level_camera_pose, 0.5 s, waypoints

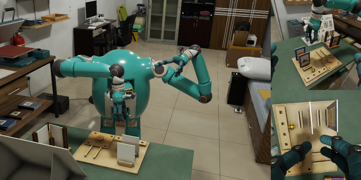R -43 642 1118, 12 99 -11, -29 -7 -95, 13, tips 0 -16 146, 12 15 147, -12 15 147. L 185 460 1343, -74 29 -61, -64 -3 77, 126, tips 0 75 145, 12 -74 147, -12 -74 147. Base. Camera 873, 2 40 92, 100 -4 0
R489660530512599489471493405013t500500500i500500500m500500500 L546615586426529439436497577126t500500500i500500500m500500500 B500500500

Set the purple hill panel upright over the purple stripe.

R498673529515598488472493404012i500499500 L546615586426528439436498577126
